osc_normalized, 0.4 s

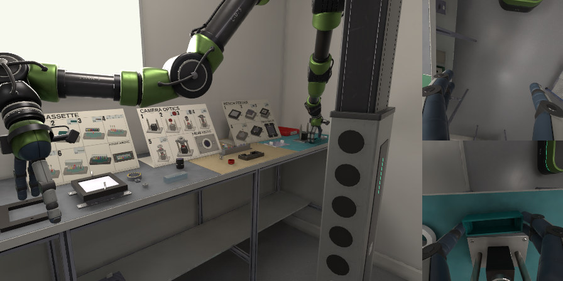R 297 -805 24, 0 0 -100, 11 99 0, 92, tips 0 -54 145, 12 55 147, -12 55 147. L 253 739 166, 0 0 -100, -100 0 0, 126, tips 0 75 145, 12 -74 147, -12 -74 147. Base. Camera -284 863 379, 65 -73 -21, -75 -66 -1

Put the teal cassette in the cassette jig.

[0.034, 0.133, 0.222, 0.003, -0.005, -0.001, -0.22, 0.000, 0.000, 0.000, 0.000, 0.000, 0.000, 0.000, 0.000, 0.000, 0.000, -0.002, 0.001, 0.000, 0.000, 0.000, -1.00, 0.000, 0.000, 0.000, 0.000, 0.000, 0.000, 0.000, 0.000, 0.000, 0.000, 0.000, 0.000]
